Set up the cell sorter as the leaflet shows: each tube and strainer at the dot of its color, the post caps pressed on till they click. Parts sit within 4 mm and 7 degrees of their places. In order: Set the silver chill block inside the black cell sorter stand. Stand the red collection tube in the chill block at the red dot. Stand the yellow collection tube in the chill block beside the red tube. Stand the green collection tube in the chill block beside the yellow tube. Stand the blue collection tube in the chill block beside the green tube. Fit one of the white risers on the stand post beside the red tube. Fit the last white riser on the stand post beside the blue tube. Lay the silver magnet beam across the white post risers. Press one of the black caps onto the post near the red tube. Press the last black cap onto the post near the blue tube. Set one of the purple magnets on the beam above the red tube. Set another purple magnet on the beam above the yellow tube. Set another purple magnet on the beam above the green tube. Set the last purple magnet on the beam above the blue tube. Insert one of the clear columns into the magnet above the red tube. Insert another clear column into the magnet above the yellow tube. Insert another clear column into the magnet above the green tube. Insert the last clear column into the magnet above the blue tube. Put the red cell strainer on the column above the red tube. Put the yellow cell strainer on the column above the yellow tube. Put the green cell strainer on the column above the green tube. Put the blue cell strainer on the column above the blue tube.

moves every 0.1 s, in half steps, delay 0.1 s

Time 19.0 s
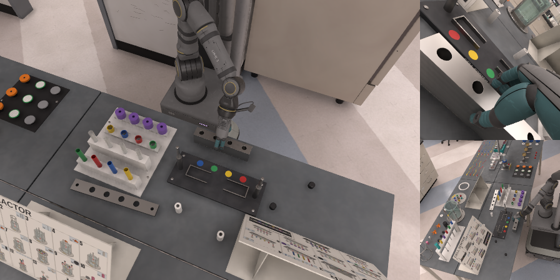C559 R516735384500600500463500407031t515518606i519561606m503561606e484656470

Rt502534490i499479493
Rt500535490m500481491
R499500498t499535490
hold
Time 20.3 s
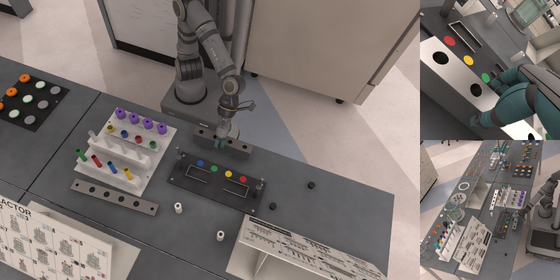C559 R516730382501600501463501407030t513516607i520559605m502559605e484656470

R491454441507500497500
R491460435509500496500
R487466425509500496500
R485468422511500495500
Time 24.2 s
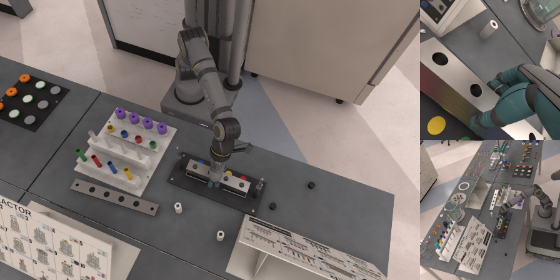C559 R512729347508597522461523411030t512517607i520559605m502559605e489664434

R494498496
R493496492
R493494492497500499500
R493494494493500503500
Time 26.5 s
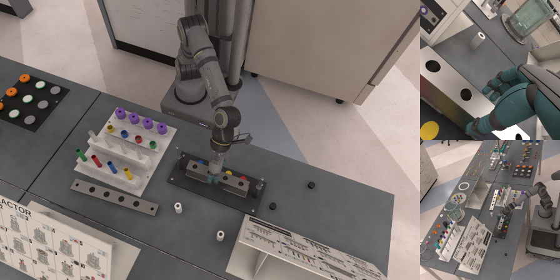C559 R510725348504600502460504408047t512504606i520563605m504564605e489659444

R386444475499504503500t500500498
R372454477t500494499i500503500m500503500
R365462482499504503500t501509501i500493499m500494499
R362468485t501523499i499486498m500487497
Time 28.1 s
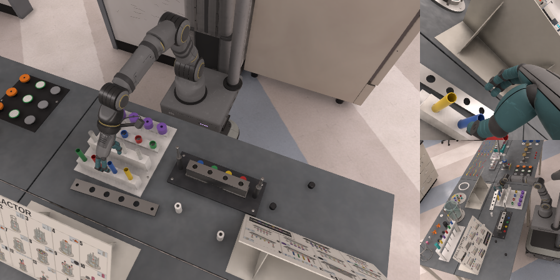C559 R426706351501600500453501412052t513507604i520572605m505571605e473660444

R422524536
R448528526501502502500
R473522513
hold
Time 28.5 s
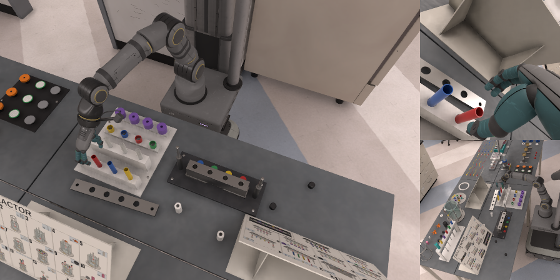C559 R411710358500600501452501413052t513507604i520572605m505571605e469661444

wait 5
R499500498
hold
hold
hold
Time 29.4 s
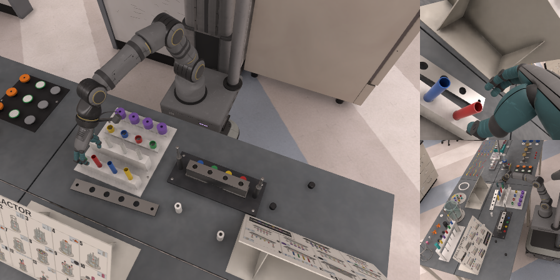C559 R410711358500600501451500413052t513507604i520572605m505571605e469661444

R500516500
R500532500
R499542498
R499540498
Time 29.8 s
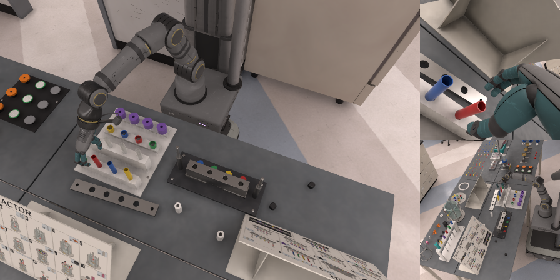C559 R410714358500600501451500413052t513507604i520572605m505571605e469661444

R500526500499500498500
R500514500
hold
hold
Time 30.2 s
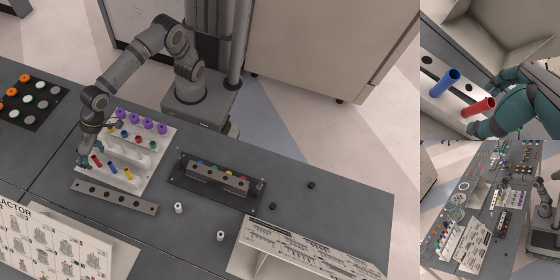C559 R410718358500600500451500413052t513507604i520572605m505571605e468661443

hold
Rt501508500i498495500m498496500
Rt501509501i499497501m498497502
Rt500510500i500493500m498494499
Rt500510500i501493500m499493499
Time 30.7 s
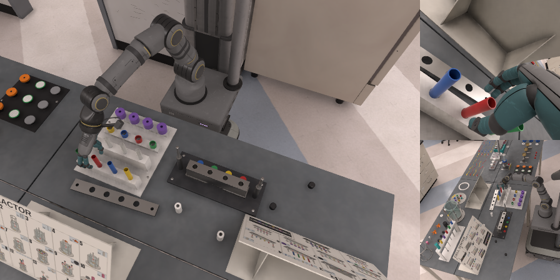C559 R410719358501600500451500413043t513513605i519569606m503568606e468661443

Rt501510499i500493499m500493498
Rt501509499i500493499m500495499
Rt501509499i499494499m500495499
Rt501507499i500495499m500495499
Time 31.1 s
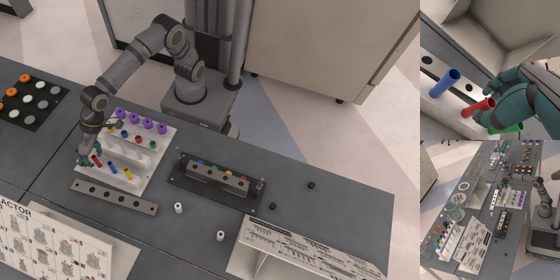C559 R410719358501600500451500413023t514524604i519560605m503561604e468661443

Rt501507499i500495499m500495499
Rt501506499i500495499m500496499
Rt501506500m500496500
Rt500506500i499496500m500496500
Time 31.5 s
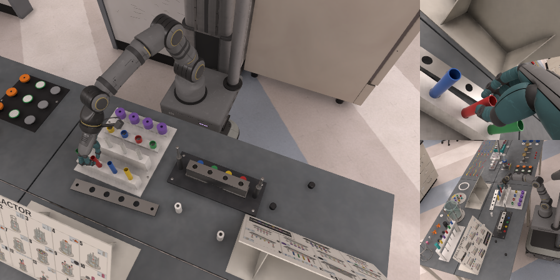C559 R410719358501600500451500413011t515531603i519554604m503555603e468661443

Rt499507499m501496500
Rt499509498m501495499
R500488500t500506498m501497498
R500468500m500497498
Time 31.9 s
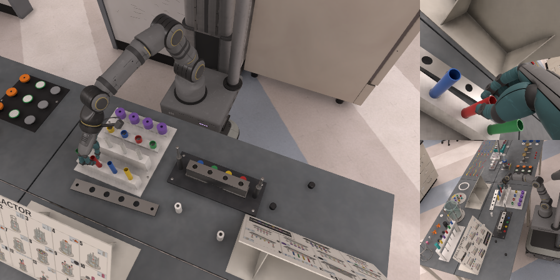C559 R410718358501600500451500413008t515532605i518553604m503554604e468661443

R499444498t500505498m500498499
R497426499
R500412500t500505499
R504402500
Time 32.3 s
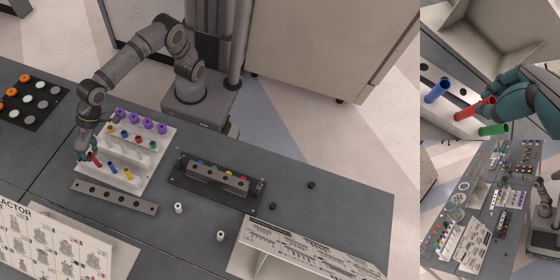C559 R410709358501600500451500413009t515532604i518553604m503554603e468661443

R521394498500498500500
R545388494500494500500
R572392490500490500500
R599404488500486500500
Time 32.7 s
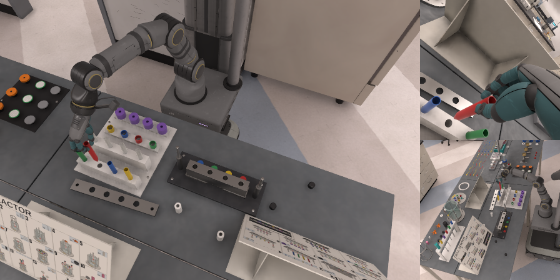C559 R414692357500600500453500412009t515532605i518553604m503554603e469661443

R617424485500484500500
R629444484500482500500
R635460481500482500500
R638472482500482500500
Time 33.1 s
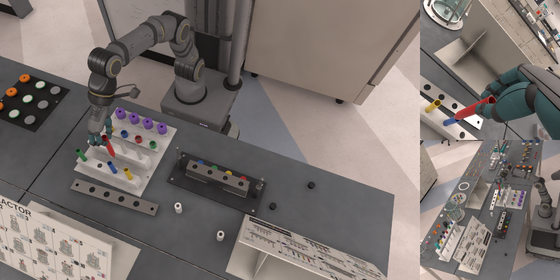C559 R434680355500600500461500408009t515532605i518553604m503554603e473659445

R639482482500482500500
R641490481500480500500
R641498481502480499500
R643504480501480497500
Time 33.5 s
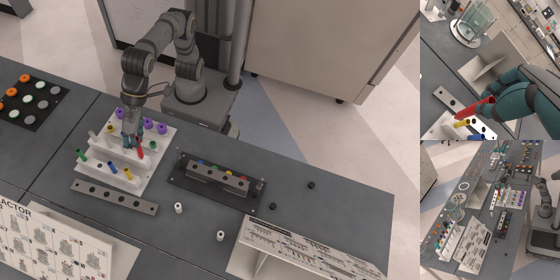C559 R457677351500600500471500404009t515532605i518553604m503554603e478658448

R642510483501480497500
R641516481499482498500
R639520482500482500500
R639524482500482500500
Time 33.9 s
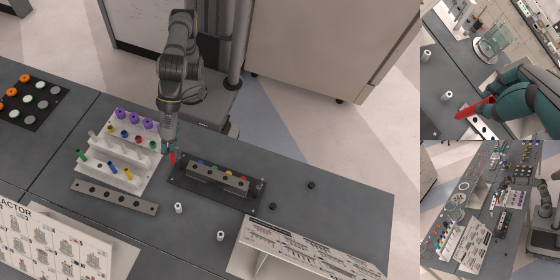C559 R481678348500600500481500402009t515532605i518553604m503554603e482658448

R639528482500480500500
R638534482499480498500
R635540481499482498500
R633548482499482498500
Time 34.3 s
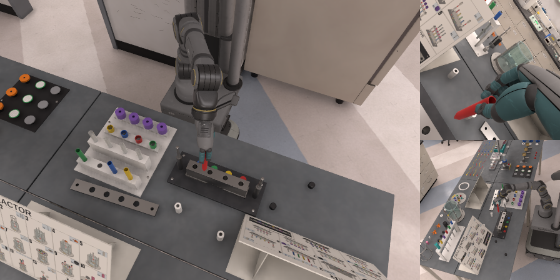C559 R504683345500600500492500400009t515532605i518553604m503554603e485659445

R625552483499484498500
R612560484499484498500
R588560488500488500500
R560556493500492500500
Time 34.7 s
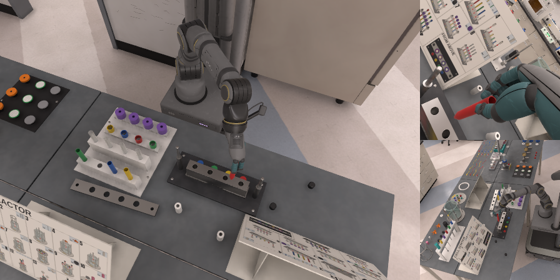C559 R525692342500600500502500400009t515532605i518553604m503554603e489661439

R531540496
R511522500499498498500
hold
hold
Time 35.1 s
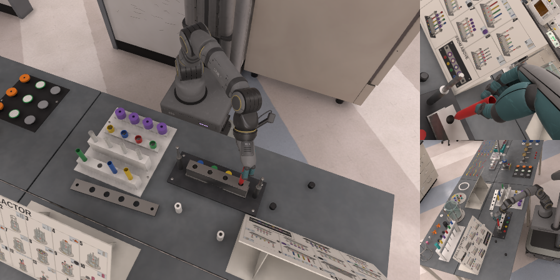C559 R531699341500600500504500400009t515532605i518553604m503554603e491663436

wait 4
R496498500
hold
hold
hold
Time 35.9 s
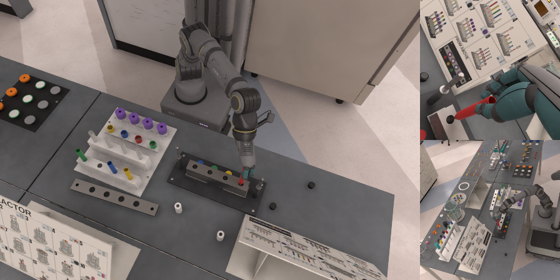C559 R531699341500600500504500400009t515532605i518553604m503554603e491662437

R499502503503500497500
R498506505505500496500
R498514505505500496500
R497520503503500497500
R498530501
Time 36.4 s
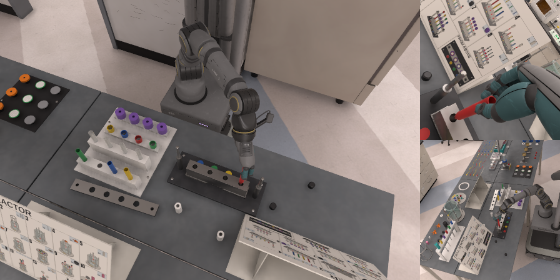C559 R531700342502600502505502400009t515532605i518553604m503554603e491662437

R498540501
R498548501
R498552501
R498548501
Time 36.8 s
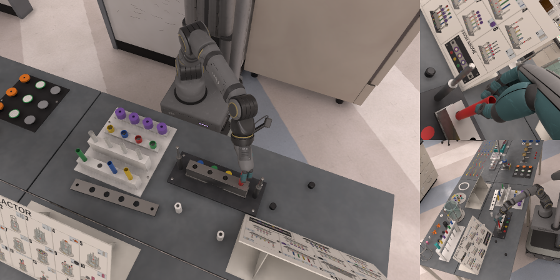C559 R531707342503600503504502400009t515532605i518553604m503554603e490662437

R498544501
R497534499
R497524499
R497514499
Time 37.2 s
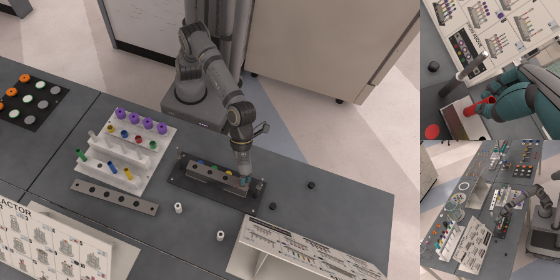C559 R531714342503600503505502400009t515532605i518553604m503554603e490662437

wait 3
R498500501t500503500i500499500m500499500
R498498501t500501500i500500501m500500501
R498496501t500499500i500501500m500501500
R497494499t500498500i500502500m500502500
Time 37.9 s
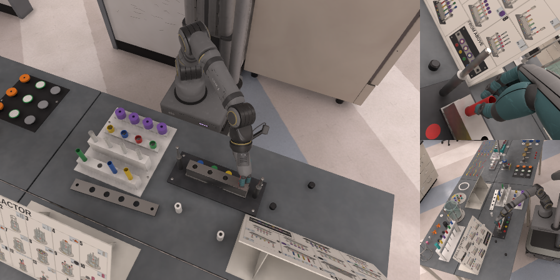C559 R531715342503600503505502400010t515532605i519554605m503555604e490662437

R497484499t500497499i500502499m500502499
R496472500t500497500i500503500m500503500
R487452501t499488500i500509501m500509501
R472438501500502500500t498484500i501512501m501513502
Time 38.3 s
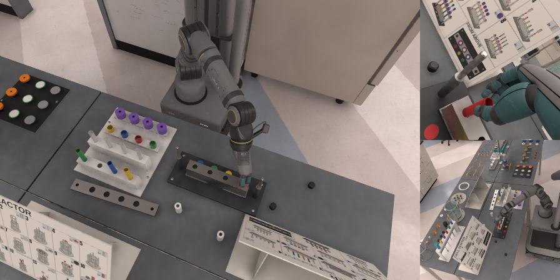C559 R531713342503600503505502400016t515528605i519556605m503558604e490662437

R438436502500508500500i501509500m502510501
R405448505500512500500i501503500m502504501
R377462505499516503500i501499500m501499500
R364476506499518503500m500497500
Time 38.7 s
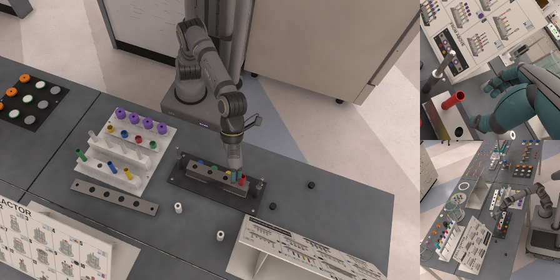C559 R520703343503600502500502400041t513514605i520566605m505568605e488661440

R362484507499518503500m500497500
R360492506501518502500
R360496508500518500500
R358498506500518500500
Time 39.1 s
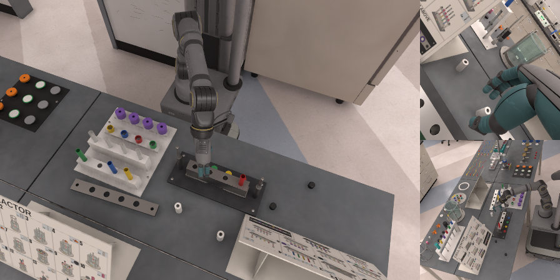C559 R498701344502600501490502401039t513513605i520565605m505565605e484658446

R360502508501518502500
R360504506499518503500
R360510506499518503500
R360514506499518503500
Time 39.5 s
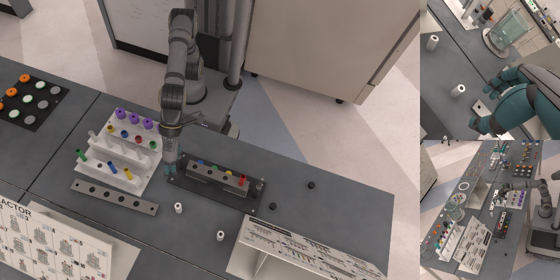C559 R475701345502600501480501402039t513513605i520565605m505565605e481658449

R360518508501518502500
R362524507501518502500
R373530507498516501500
R389536504498514501500
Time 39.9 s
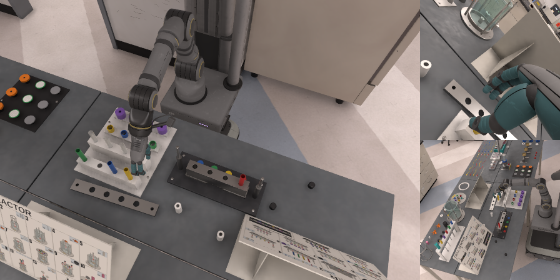C559 R452704346501600501470501405039t513513605i520565605m505565605e478658447

R418538506499510503500
R447536502501508502500
R473524502
R489512500500502500500
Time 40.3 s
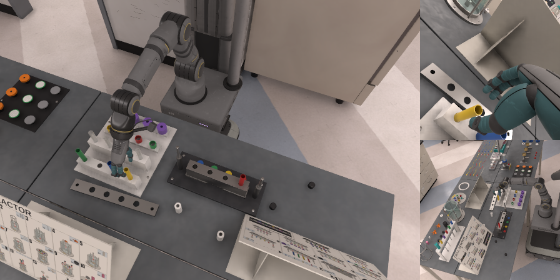C559 R439710347500600500464500407039t513513605i520565605m505565605e475659445

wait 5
R500500500
hold
hold
R500518500
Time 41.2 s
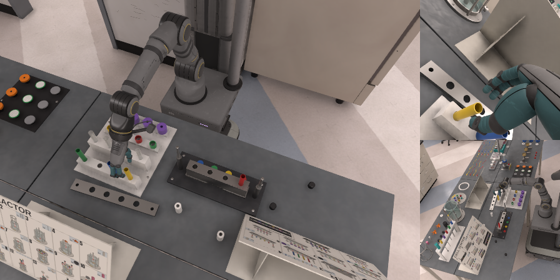C559 R438711347500600500464500407039t513513605i520565605m505565605e475659444

R500534500
R500544500
R500538500
R500526500
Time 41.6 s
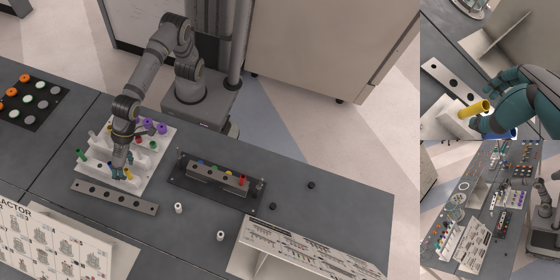C559 R438716347500600500464500407039t513513605i520565605m505565605e475660444

hold
hold
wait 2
Rt500508500i498497501m498497501
Rt500509500i499493499m498494498
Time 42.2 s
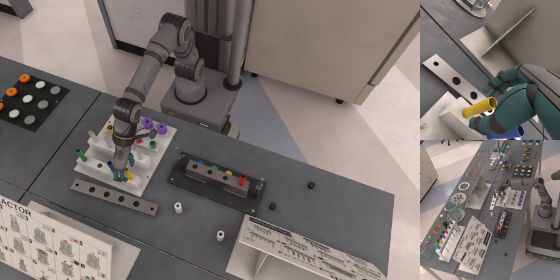C559 R438719347500600500464500407039t513513605i520565605m505565605e474660444

Rt500509499m498493498
Rt501509499i500493499m500494498
Rt501509499i500494499m500495499
Rt501507499i499495499m500495499
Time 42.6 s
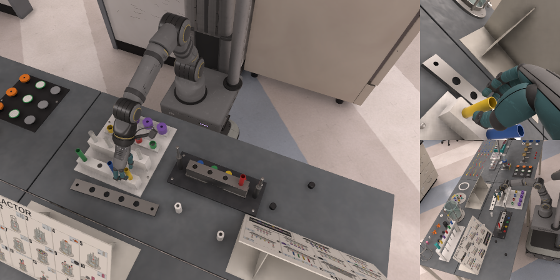C559 R438719347500600500464500407022t513523604i519558605m503558604e474660444

Rt501507499i499494499m500495499
Rt501507499i499495499m500495499
Ri500495499m500495499
Rt499507499i500494498m500495498
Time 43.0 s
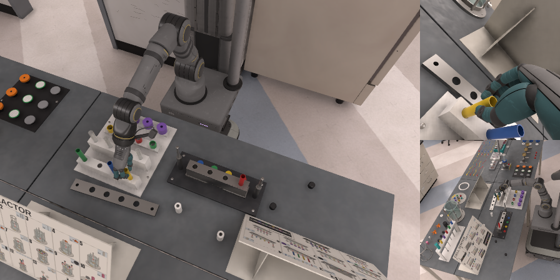C559 R438719347500600500464500407010t515530604i518552604m503553603e474660444

Rt499508498
Rt498509498i499496499
Rt498511497m501497499
hold
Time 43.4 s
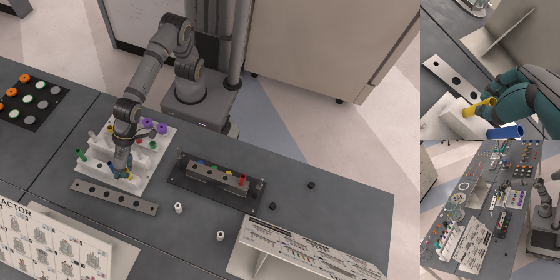C559 R438719347500600500464500407008t514530605i519550604m503551603e474660444

R498488501t500507498i500497499m501498500
R498470501i500497499m500497499
R497446499i500498499
R500430500m500496498
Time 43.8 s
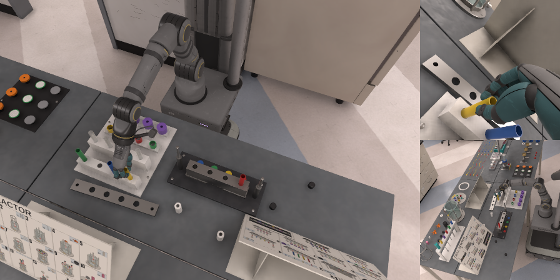C559 R438717347500600500464500407008t514531605i519551604m503553604e475660444

R506420500
R517418499500498500500m500497499
R543424500500494500500
R575436499500488500500
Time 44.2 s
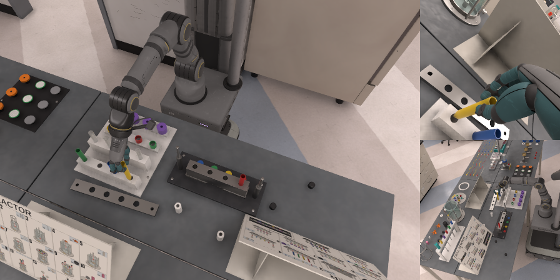C559 R439705347500600500464500407008t514531605i519551604m503553603e475659445

R607450502500484500500
R626462500500482500500
R632470500500482500500
R634478499500482500500
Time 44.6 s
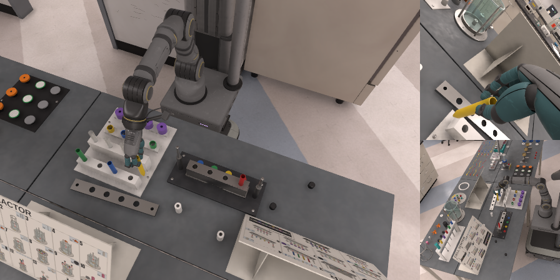C559 R454696347500600500471500404008t514531605i519551604m502553603e478658448

R634484499500480500500
R634488501499480498500
R634492501501480497500
R634498501502480499500
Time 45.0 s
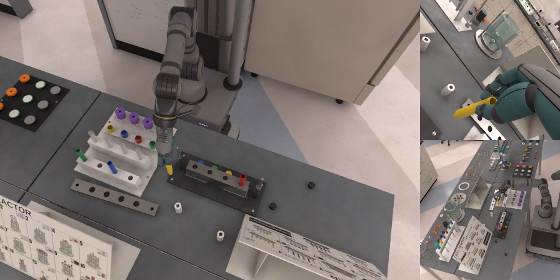C559 R477692347499600500482500402008t514531605i519551604m502553603e482657451

R634502499500480500500
R634508499500480500500
R627514500499482498500
R617524500499484498500
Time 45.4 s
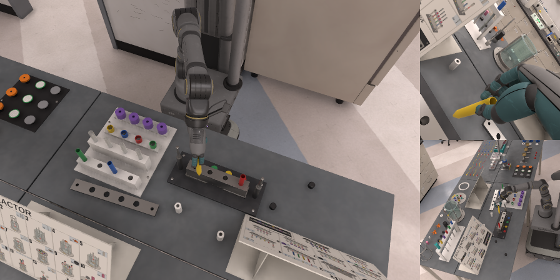C559 R499692347499600500493500400008t514531605i519551604m502553603e484658449

R593530501499488498500
R563534500500490500500
R534530499
hold
